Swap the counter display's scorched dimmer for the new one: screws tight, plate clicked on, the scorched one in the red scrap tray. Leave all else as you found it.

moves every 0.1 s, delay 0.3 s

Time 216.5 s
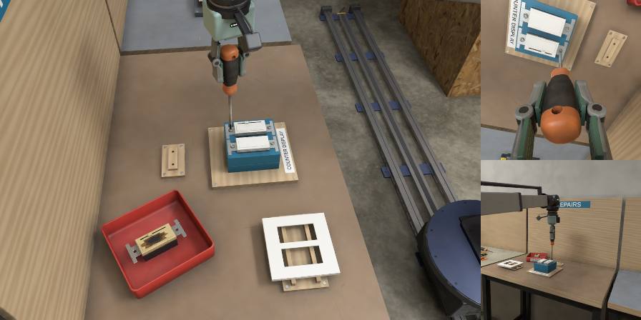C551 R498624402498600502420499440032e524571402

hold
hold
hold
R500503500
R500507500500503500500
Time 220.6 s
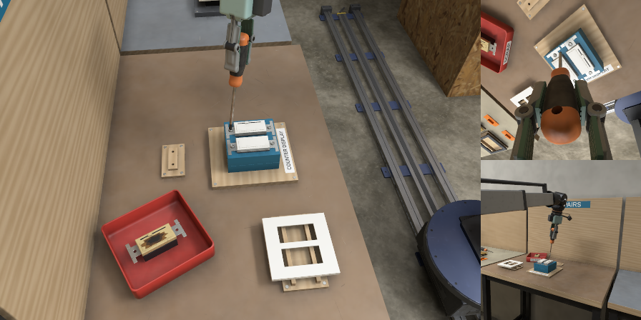C551 R503622406488595472544530585032e534571421

R532523529482485553500
R532526530486492554500
R532528530491500553500
R533530531495508550500
R533533532500515546500
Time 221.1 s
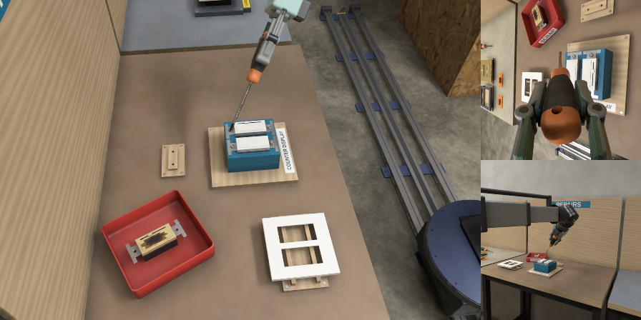C551 R515628416458562434479565573032e563593448

R533536533504521541500
R533540534509526535500
R533544534513530528500
R533549534518532521500
R533554534520533513500
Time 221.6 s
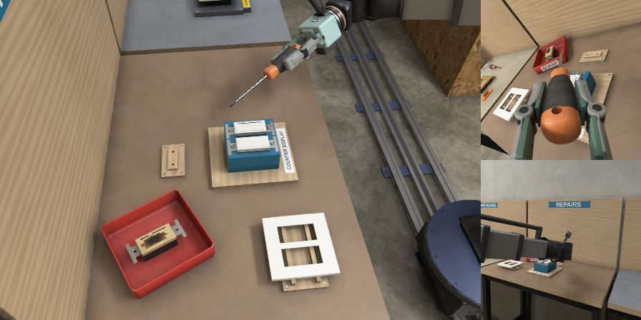C551 R528640428425517436448544573032e593625456

R531557531521530506500
R528556527520526500500
R520547518515518498500
R511536511509511498500
R505526505
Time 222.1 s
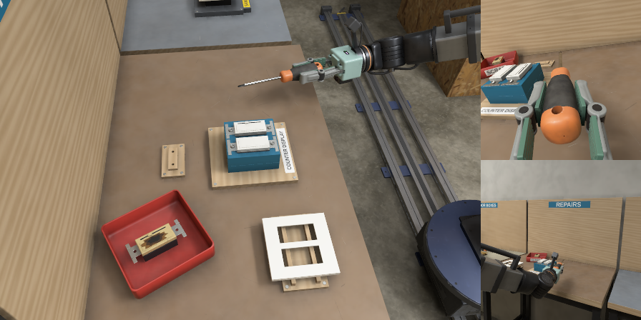C551 R542661442403502477478510597032e619650446

R501521502
R500515500
R500511500
hold
hold
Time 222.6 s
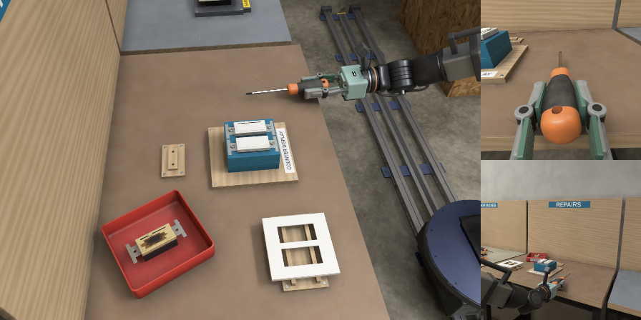C551 R546674446401506491491500600032e622658444

hold
hold
R500500500500500500517
hold
hold
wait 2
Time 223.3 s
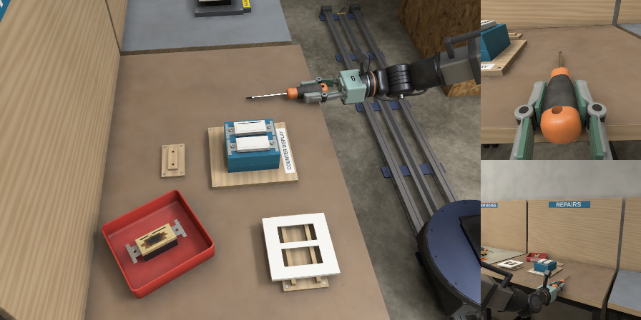C551 R546676446401506491491500600032e622659444

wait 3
R500500499501500496500
R499499499501500492500
R499498499502500485500
R499498499502500479500
R500498500502500477500
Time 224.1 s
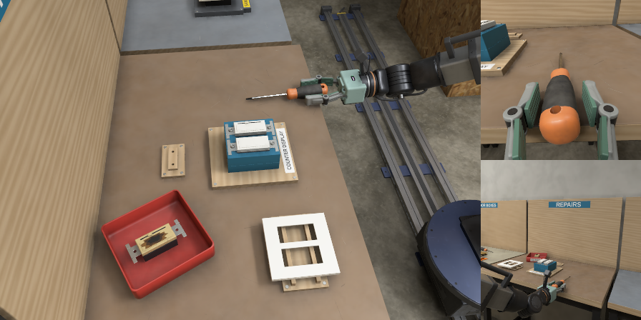C551 R546677445401508491490500600049e622658444

R500498501502500477500
R500498502502501479500
R500498502502501480500
R500498501503500481500
R500499501503500480500
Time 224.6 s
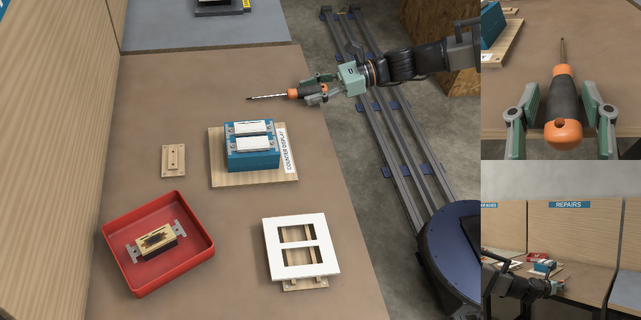C551 R545676445406531490490500599049e620647444

R501500501503500479500
R501500502503501476500
R501501502503501472500
R501501502504501467500
R501501503504501464500
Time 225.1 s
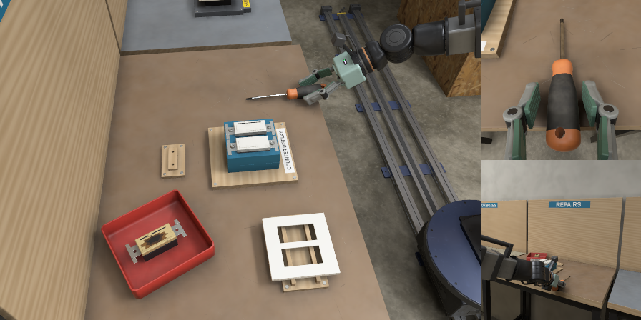C551 R545675445417555491489500599049e615635443

R502501503505502463500
R502501503505501462500
R502501502505501462500
R502501502504501463500
R502500501504500467500
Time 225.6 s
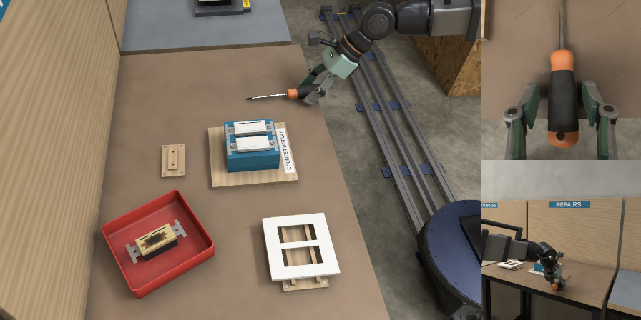C551 R545675445447584494490501599049e599622442

R501500500503500473500
R501499500502500481460
R500500500501500489460
R501500500500500494460
R500501500500500498460
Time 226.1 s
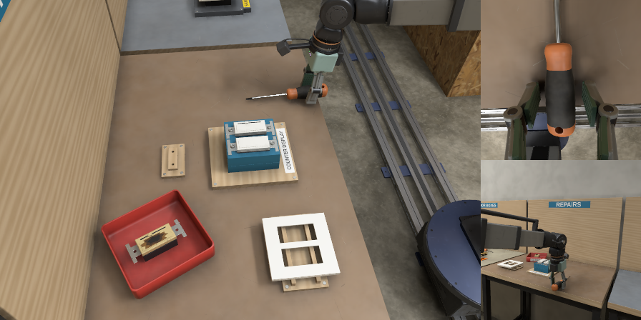C551 R546676446490599499490500600049e576616441

hold
hold
hold
hold
R500495500
R499490499500501499500
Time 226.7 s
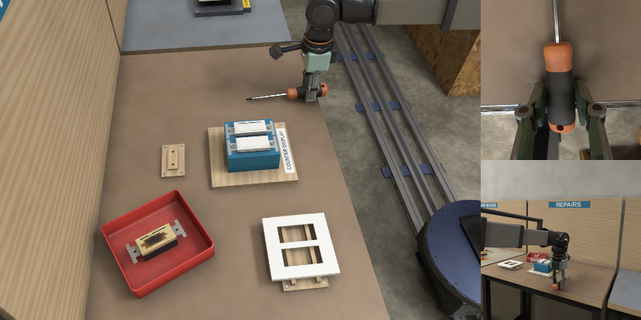C551 R546675446499600500491500600032e571615441

R491483498500505500500
R480481497500512500500
R461485495500523500500
R445491493500533500500
R433497491500540501500
R428499490500543501500
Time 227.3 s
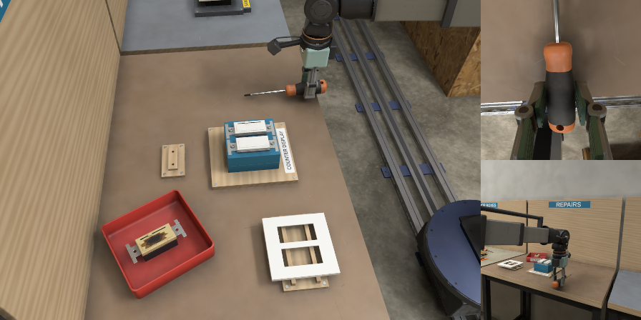C551 R543671445500600500498500600032e566611440

R427500490499544501500
R426500490499545501500
R426500490500546501500
R426500490500546500500
R427500489500546500500
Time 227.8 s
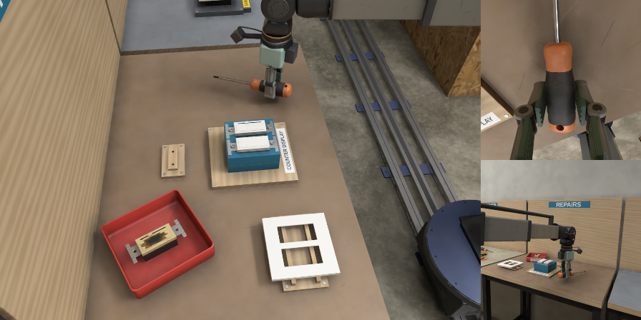C551 R517670442500600500549500587032e539611438

R427500489500546500500
R427500490500546501500
R427500490500546501500
R426501490500546501500
R428501490500545500500
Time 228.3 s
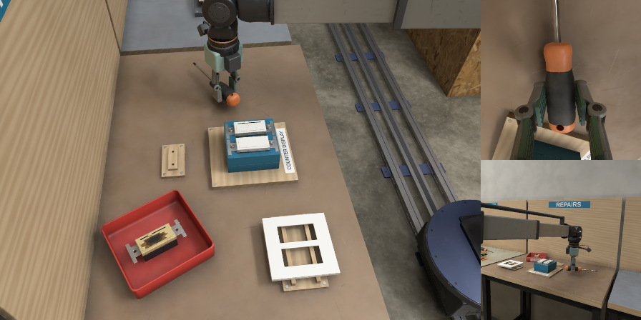C551 R489670438500600500590500543032e510611435

R434503491500541500500
R445506493500535500500
R463510495500524501500
R480514497
R492514499
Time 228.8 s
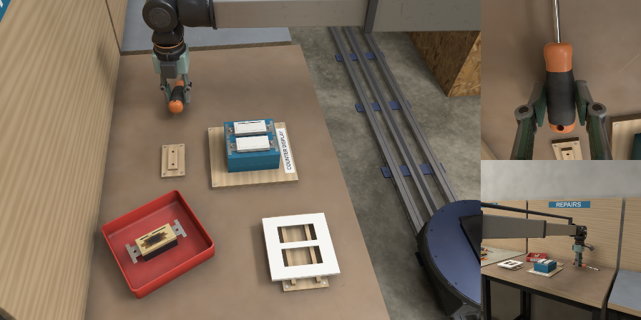C551 R461670435500600500599500485032e484612432

R498511500500502500500
hold
hold
hold
R500501500500500500520
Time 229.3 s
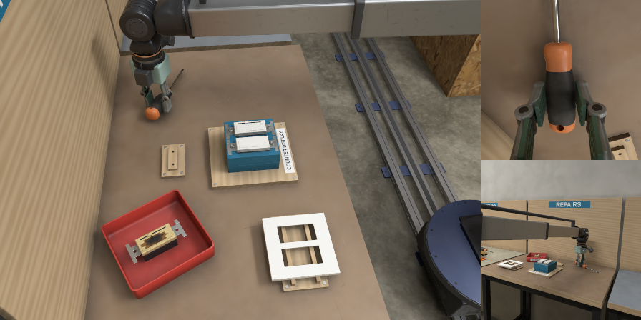C551 R454675434500600500595500469032e479616432

hold
hold
hold
hold
hold
R500494500
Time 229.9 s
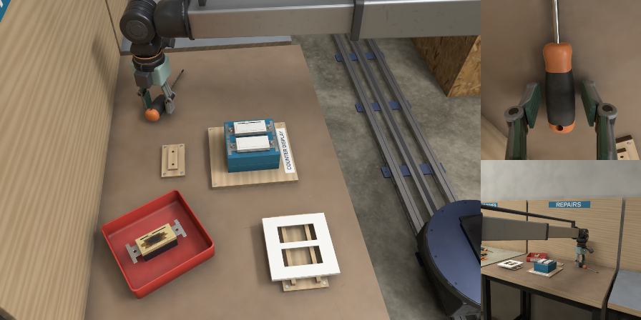C551 R454676434500600500595500469052e479617432

R501487500
R501473499500500501500
R505461495499498503468
R516448482496494512500
R529440467492489523500
R542436453490485533500
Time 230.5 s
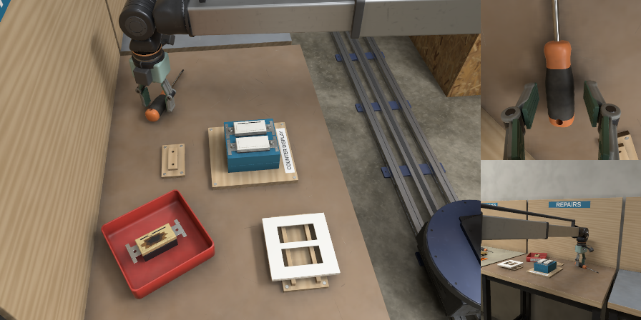C551 R454671434499600500595501469052e480611432

R551439444489484538500
R555445439489484540500
R557454437490485541500
R558462437491487540500
R558470437492490538500
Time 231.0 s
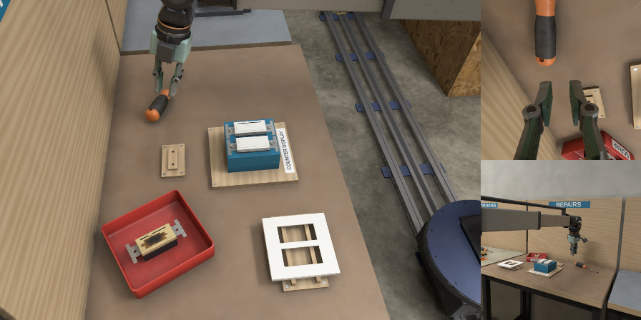C551 R465651421472595489595526481020e506597426

R559478437493492535500
R559485438494494533500
R560492438495496531500
R560496438495498529500
R560501438496501526500
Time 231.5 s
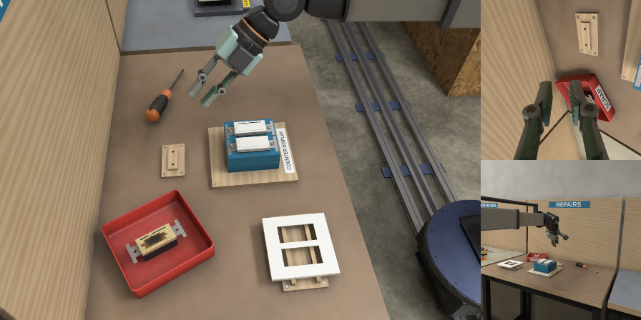C551 R489635394429564470569572491020e558600410

R560504439497503524500
R560510439499504521500
R560515439500505518500
R559522440502506515500
R559528441503507512500
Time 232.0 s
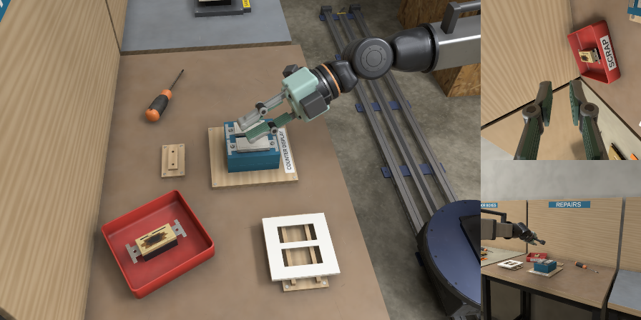C551 R510634372413535466541590488020e584612395

R559537440505508509500
R560546440507509506500
R559556441510510504500
R556563444512510502500
R547559453511509500500
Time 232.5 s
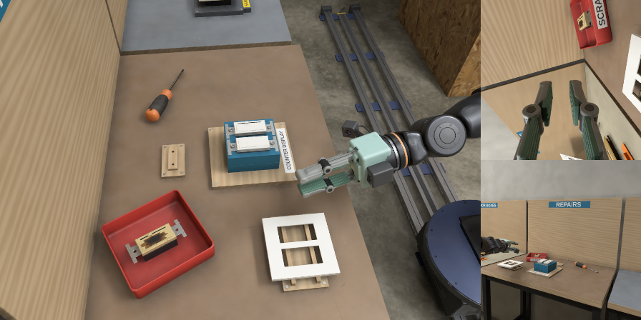C551 R535645346404516476519597488020e613630367

R537550464510507499500
R523533478
R513519488504502499500
hold
hold
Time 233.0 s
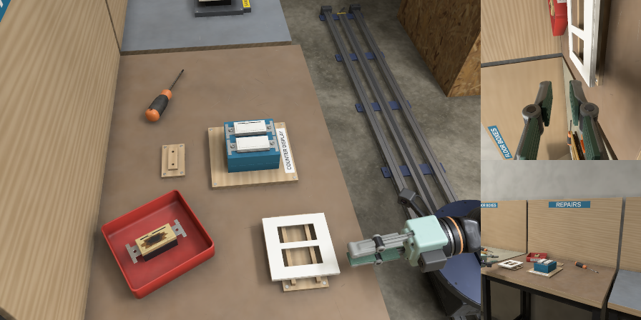C551 R554666326402516489516599500020e628648346

hold
hold
R498501500
R496503500
R492506500
R489509500
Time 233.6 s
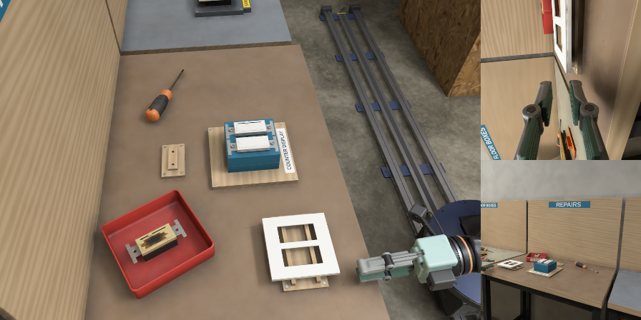C551 R556669324402517491517599502020e629649344

R487510499
R486509499
R486506499
R486503499
R487501499
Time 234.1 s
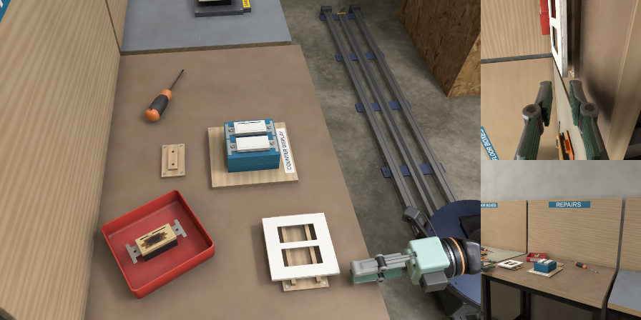C551 R552672324402517491517599502020e625652344

R488500498
R490500499
R493500499
hold
R498500500
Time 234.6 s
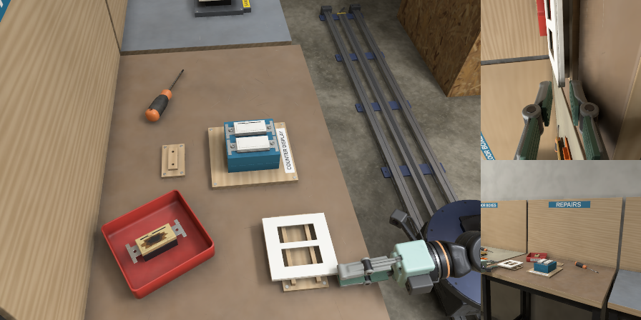C551 R548673324402517491517599502020e621653343

R499500500500500501500
R500499500500500502500
R500498500500500503500
R500496500499499504500
R500496500499500504500
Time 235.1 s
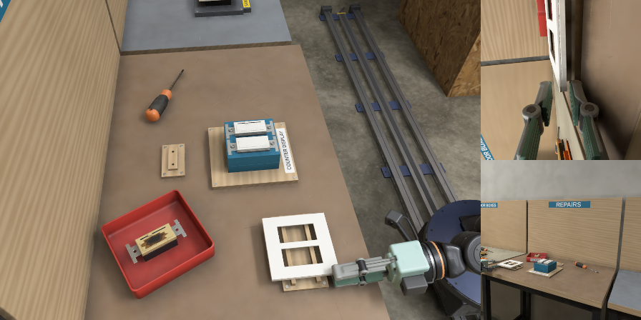C551 R546673324402516491516599502020e619653343

R500497500499500504500
hold
hold
R500499500
R500499500500500500480
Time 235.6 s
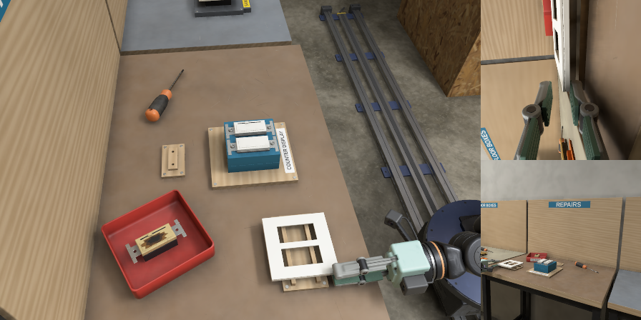C551 R546672324401512491512599501020e620654343

hold
R500500500
hold
hold
hold
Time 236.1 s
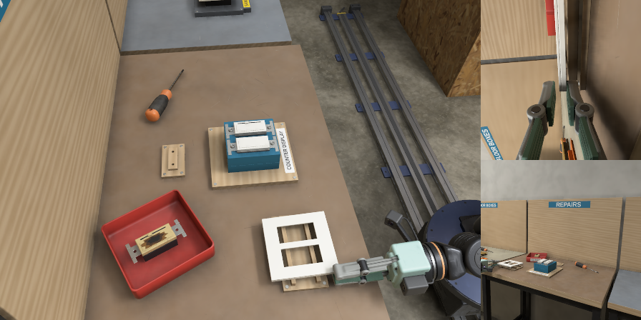C551 R546672324401511490511599501007e620654343

R500497500
R500493500
R500485502
R499479506
R494474519500500501500
R488474534500500502500
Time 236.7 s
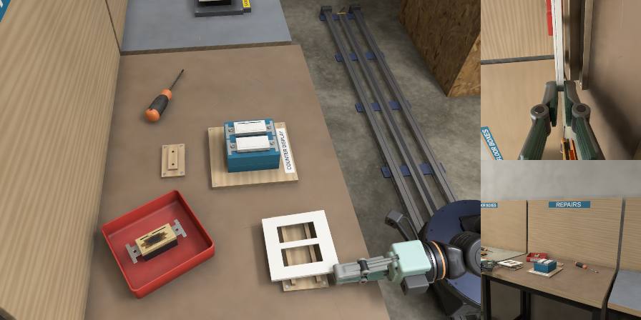C551 R546670324401511491511599501007e620653343

R483475548500500503500
R480479556500500504500
R479484560500500504500
R479488561500500504500
R479491561500500503500
